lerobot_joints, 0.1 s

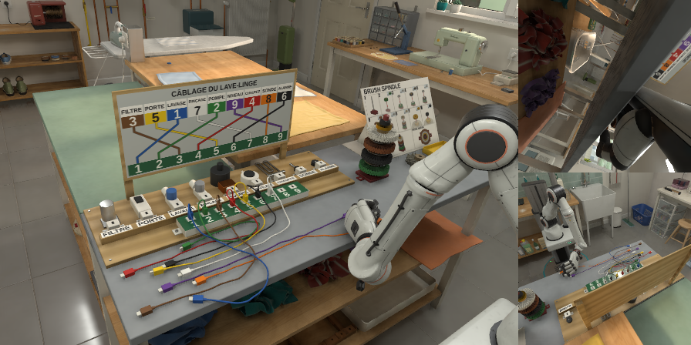R joints -26 35 131 -134 97 57, 552 -73 8, 9 -98 -18, 99 7 9, 2, tips 21 49 154, 26 81 156, 9 64 89, -14 61 79, -31 59 72. Torso joints 401. Base. Camera -19 811 727, 70 -50 -51, -55 -83 6
{"j1.pos": -26.1, "j2.pos": 35.3, "j3.pos": 130.9, "j4.pos": -134.2, "j5.pos": 97.4, "j6.pos": 57.4, "grip.pos": 2, "thumb_x.pos": 21.4, "thumb_y.pos": 49.2, "thumb_z.pos": 153.6, "index_x.pos": 25.7, "index_y.pos": 81.4, "index_z.pos": 156.4, "middle_x.pos": 9.3, "middle_y.pos": 64.0, "middle_z.pos": 89.1, "ring_x.pos": -14.0, "ring_y.pos": 60.9, "ring_z.pos": 79.5, "little_x.pos": -31.0, "little_y.pos": 59.5, "little_z.pos": 72.4, "t1.pos": 400.8, "forward.pos": 0.0, "left.pos": 0.0, "turn_left.pos": 0.0}

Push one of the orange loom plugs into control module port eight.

{"j1.pos": -25.0, "j2.pos": 28.8, "j3.pos": 133.4, "j4.pos": -131.0, "j5.pos": 90.1, "j6.pos": 59.1, "grip.pos": 0, "thumb_x.pos": 26.0, "thumb_y.pos": 64.2, "thumb_z.pos": 147.1, "index_x.pos": 28.7, "index_y.pos": 65.8, "index_z.pos": 147.9, "middle_x.pos": 9.3, "middle_y.pos": 63.0, "middle_z.pos": 91.2, "ring_x.pos": -14.0, "ring_y.pos": 60.9, "ring_z.pos": 80.5, "little_x.pos": -30.4, "little_y.pos": 58.9, "little_z.pos": 73.1, "t1.pos": 400.6, "forward.pos": 0.0, "left.pos": 0.0, "turn_left.pos": 0.0}
